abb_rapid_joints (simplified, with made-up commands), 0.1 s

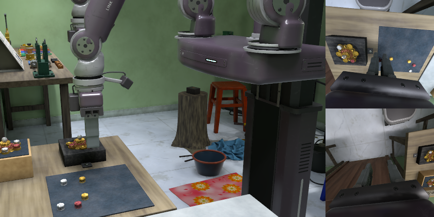R joints 20 23 17 109 0 29 -20, 400 -311 993, 1 0 -100, 0 100 0, 45. L joints -16 39 35 77 0 28 8, 466 72 878, -1 0 -100, 14 99 0, 12. Torso joints 769. Base. Camera 632 869 1180, -38 -88 -27, -92 40 0
T_ROB_R: MoveAbsJ [19.7,23.4,17.4,109.5,0.0,29.3,-19.7], v10, fine, tool0;
T_ROB_R: g_MoveTo 44.7;
T_ROB_L: MoveAbsJ [-16.0,39.4,35.0,77.3,-0.3,28.5,8.2], v10, fine, tool0;
T_ROB_L: g_MoveTo 12.5;
Set_torso [768.8];
Set_base [0.0,0.0,0.0];

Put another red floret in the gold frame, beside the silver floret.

T_ROB_R: MoveAbsJ [19.7,23.4,17.4,109.5,0.1,29.3,-19.8], v10, fine, tool0;
T_ROB_L: MoveAbsJ [-22.8,39.9,34.2,76.4,0.4,29.9,6.4], v300, fine, tool0;
T_ROB_L: g_MoveTo 10.7;
Set_base [-0.2,0.1,0.0];
